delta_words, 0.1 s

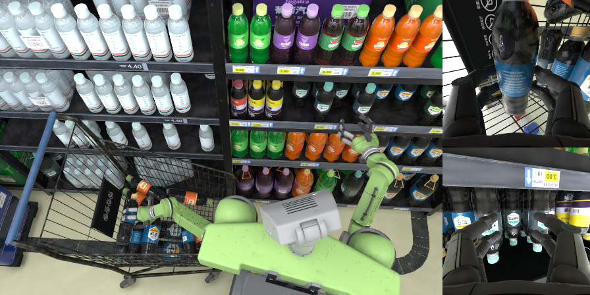R 434 1285 768, -22 26 94, -98 0 -22, 60, tips 19 -38 147, 18 38 146, -18 37 147, -18 -37 146. L -518 1713 531, -83 55 -5, 56 83 -9, 56, tips 18 34 146, 18 -38 146, -18 -37 146, -18 34 146. Base. Camera 2432, -5 88 47, 100 5 0

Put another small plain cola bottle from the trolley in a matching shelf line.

R left 1 up 8 near 4 tipaway 1 ccw 3 tipleft 1 open 6t500496500i500504500m500504500r500495501 L right 2 up 9 away 3 tipnear 2 cw 1 close 15t500466487i500552477m500550477r500450476 B500500500
